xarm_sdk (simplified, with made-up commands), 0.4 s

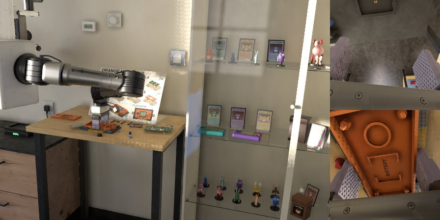R 374 -230 24, 0 0 -100, -95 -31 0, 79. L 412 443 262, 0 0 -100, 0 -100 0, 94. Base. Camera -774 -1432 527, 79 56 -25, 58 -81 3
right.set_servo_cartesian([373.6, -230.0, 23.9, -179.9, -0.2, -72.2])
right.set_gripper_position(715)
left.set_servo_cartesian([412.3, 443.1, 262.1, -180.0, 0.0, 0.0])
left.set_gripper_position(850)
base.move(0.0, 0.0, 0.0)

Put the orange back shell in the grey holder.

right.set_servo_cartesian([372.7, -229.7, 22.8, -180.3, 0.1, -72.2])
right.set_gripper_position(814)
left.set_servo_cartesian([412.5, 443.0, 262.1, -180.0, 0.0, 0.0])
base.move(-0.1, 0.1, 0.0)
